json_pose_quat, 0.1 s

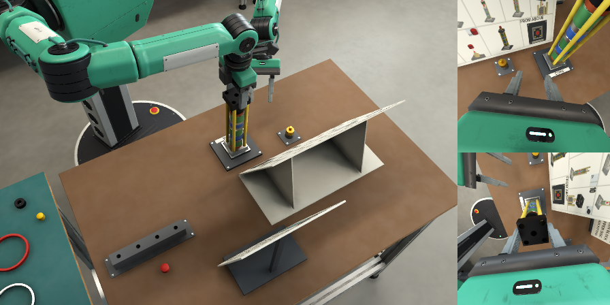R 598 23 259, 0 0 -100, 94 -34 0, 56. L 582 165 117, 46 -54 -70, -76 -65 0, 48. Camera 1061 -548 1080, -36 42 -83, 76 65 0
{"right": {"position": [0.598, 0.023, 0.259], "rotation": [0.000, -0.817, -0.576, 0.001], "gripper": 0.056}, "left": {"position": [0.582, 0.165, 0.117], "rotation": [0.163, 0.837, -0.386, 0.352], "gripper": 0.048}}

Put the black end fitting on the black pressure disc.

{"right": {"position": [0.598, 0.026, 0.258], "gripper": 0.036}}
